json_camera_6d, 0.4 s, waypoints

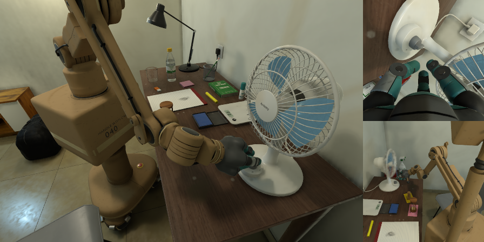R 196 109 498, 86 24 44, 44 -78 -43, 16, tips 0 -19 120, 16 9 123, -15 9 123. Camera 495, -3 -80 -59
{"arm": {"position": [0.196, 0.109, 0.498], "rotation": [-0.245, -0.572, 0.783, 0.442, -0.785, -0.435], "gripper": 0.016, "thumb": [0.000, -0.019, 0.120], "index": [0.016, 0.009, 0.123], "middle": [-0.015, 0.009, 0.123]}}

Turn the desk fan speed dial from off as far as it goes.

{"arm": {"position": [0.220, 0.118, 0.516], "rotation": [-0.244, -0.571, 0.783, 0.442, -0.785, -0.435], "gripper": 0.015, "thumb": [0.000, -0.019, 0.120], "index": [0.015, 0.009, 0.123], "middle": [-0.015, 0.009, 0.123]}}
